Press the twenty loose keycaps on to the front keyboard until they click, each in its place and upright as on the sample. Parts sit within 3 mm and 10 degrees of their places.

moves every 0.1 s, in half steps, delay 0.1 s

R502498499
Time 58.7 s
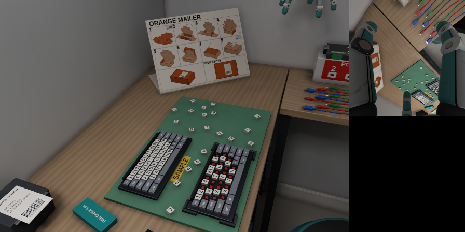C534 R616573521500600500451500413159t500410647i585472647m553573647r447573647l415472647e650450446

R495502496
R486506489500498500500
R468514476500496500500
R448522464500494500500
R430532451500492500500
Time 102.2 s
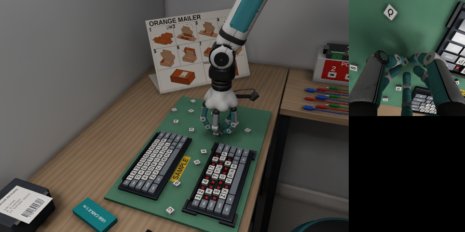C534 R535647447500600500414500449028t500478646i521493646m513517646r487517646l479493646e584496436

R501502502
hold
hold
hold
R504510500t500503500i497501500m498498500r502498500l502501500
R504520500t500504500i496501500m497497500r502497500l504501500
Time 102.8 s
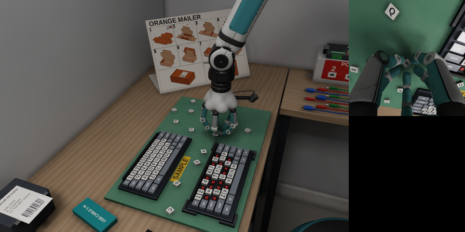C534 R535648447500600500414500449028t500478646i521493646m513517646r487517646l479493646e583497436

R503516501500498500500t500504500i496501500m497497500r502497500
Rt500504500i496501500m497496500r503497500l504501500
Rt500501500i498501500m500499500r501500500l501500500
Ri498501499m499498499r501499500l501501500
Rt500501500i497501499
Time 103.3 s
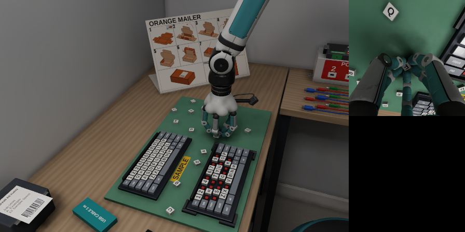C534 R535650447501600500414501448019t500483646i517494647m510514647r490514646l483494646e583498436

Rl501501499
hold
hold
Rl501500500
R503500501
R503490501
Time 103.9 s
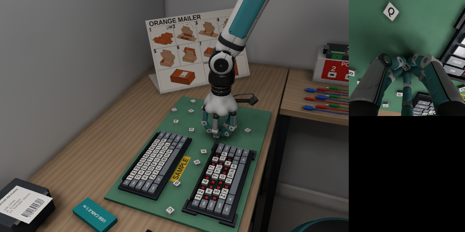C534 R535651447501600500414501449018t500484647i515495646m510514646r491514646l484495646e583498436

R503478501
R501466497499502503500
R502460490499506503500
R499466467500516500500
R496478439499528498500
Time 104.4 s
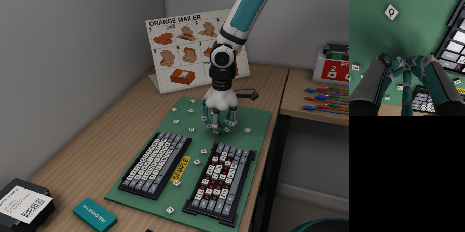C534 R535644445499600500412499452018t500484647i515495646m510514646r490514646l484495646e585492434

R490490406500544500500
R489496382500556500500
R489498369500564500500l501499500
R487498365500566500500
R488500371500562500500
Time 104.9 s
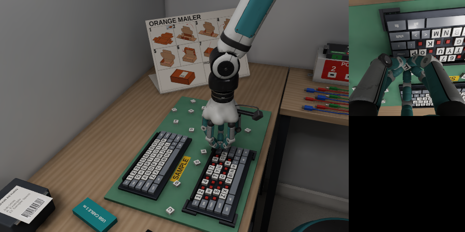C534 R532642416500600501400500497018t500484647i515495646m510514646r490514646l484494646e584492415

R490502384498558501500
R491504412498546501500t500501499l501501499
R497504441498530501500
R499504471498516501500
R500502491
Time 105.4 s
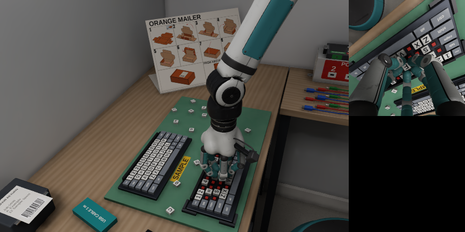C534 R529643392500600500407500537018t500484646i515495646m510514646r490514646l484495646e584495402

hold
hold
hold
R502504499500496500500
R501510497500492500500
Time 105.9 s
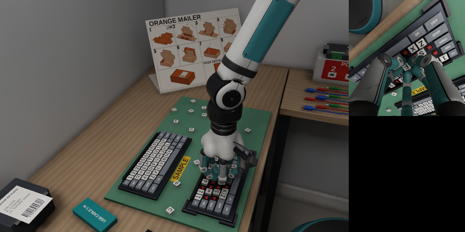C534 R529645391500600500407500537018t500484646i515495646m510514646r490514646l484495646e583496402

R502510499500492500500l501500500
R503504501
hold
R503498501
hold
hold
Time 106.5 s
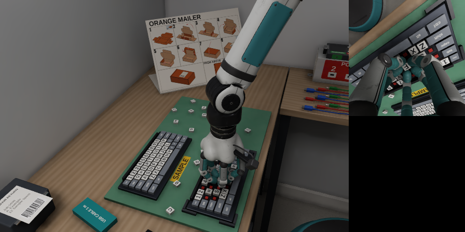C534 R529646391500600500406500534018t500484646i515495646m510514646r490514646l484495646e583497402

hold
Rt500501500m500499500l500501500
Rt500499500i501500500m500501500r500501500l499500500
Rm501501500r499501500
Rt500498500i502499500m501501500r499502500l498499500
Rt500498500i502499500m501502500r498502500l498499500
Rt500496500i504499500m502503500r498503500l496498500
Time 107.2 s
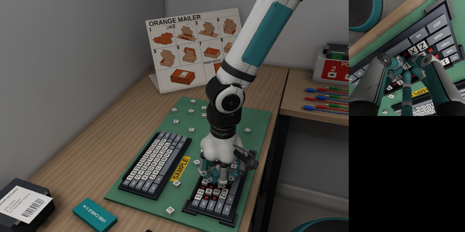C534 R529646391500600500406500534020t500482646i516495646m510515646r490515646l483494646e583497402

Ri503499500l497499500
hold
hold
R501494502
R503490505
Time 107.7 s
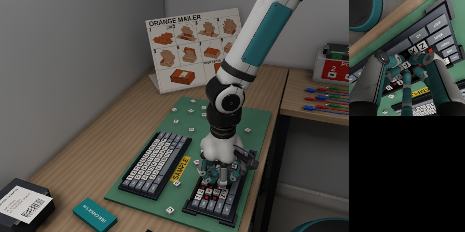C534 R529646391500600500406500534027t500479646i519494646m512517646r488517646l480493646e583497402

R504486521i501500500
R506482542r499500500
R507482571t500499500
R507486597500498500500i501500500
R509492614m501501500
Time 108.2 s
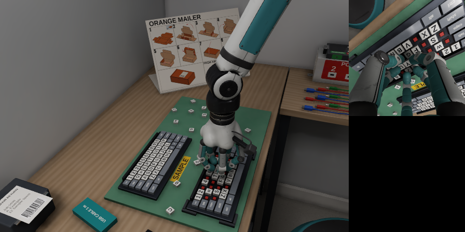C534 R530642409500600500406500533028t500478646i520494646m512517646r487517646l480493646e584493411

R510496621500498500500l499500500
R511498622
R509498623501498502500
R509498623
R509498623502498499500
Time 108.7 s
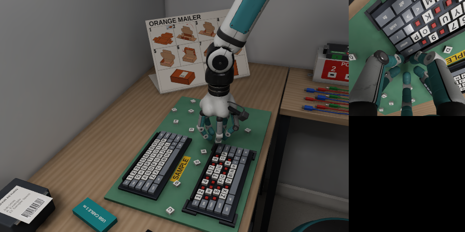C534 R532642442500600500405500532028t500478646i521494646m513518646r487517646l479493646e585492431

R510498621502498499500
R511498622
R511498622500498500500
R511500622
R509504619501498502500
